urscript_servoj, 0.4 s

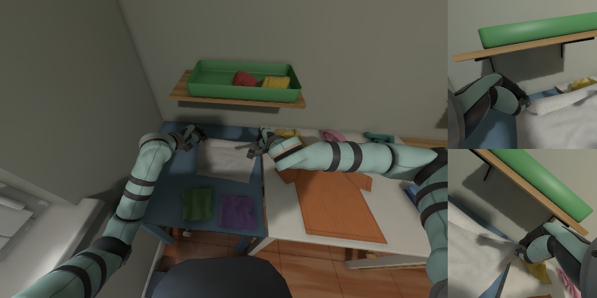R joints 68 62 -69 128 48 -96 132, 519 -155 946, 35 13 -93, 92 -21 32, 0, tips 13 38 103, 17 46 105, 3 45 104. L joints 32 13 -12 110 47 -73 58, 555 45 946, 21 -64 -74, -96 1 -29, 0, tips 13 -39 102, 16 -46 105, 3 -45 104. Torso joints 232. Base. Head -3 41. Camera 149 -5 1353, 65 -4 -76, -5 -100 1
servoj([1.1814, 1.0856, -1.1975, 2.2379, 0.8348, -1.6737, 2.2985]) # right
rq_move(255) # right
set_thumb([0.013, 0.038, 0.103]) # right
set_index([0.017, 0.046, 0.105]) # right
set_middle([0.003, 0.045, 0.104]) # right
servoj([0.5552, 0.2213, -0.2151, 1.9231, 0.8284, -1.2798, 1.0186]) # left
rq_move(255) # left
set_thumb([0.013, -0.039, 0.102]) # left
set_index([0.016, -0.046, 0.105]) # left
set_middle([0.003, -0.045, 0.104]) # left
set_torso([0.232])
set_base([0.000, 0.000, 0.0000])
set_head([-0.0491, 0.7191])

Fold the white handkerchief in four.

servoj([1.1477, 1.0408, -1.2225, 2.0845, 0.6881, -1.5227, 2.2192]) # right
set_thumb([0.014, 0.048, 0.098]) # right
set_index([0.017, 0.036, 0.101]) # right
set_middle([0.004, 0.042, 0.103]) # right
servoj([0.6032, 0.2084, -0.2365, 1.7401, 0.7629, -1.1060, 0.8976]) # left
set_thumb([0.015, -0.049, 0.097]) # left
set_index([0.016, -0.035, 0.100]) # left
set_middle([0.004, -0.041, 0.102]) # left
set_base([0.000, 0.000, 0.0004])
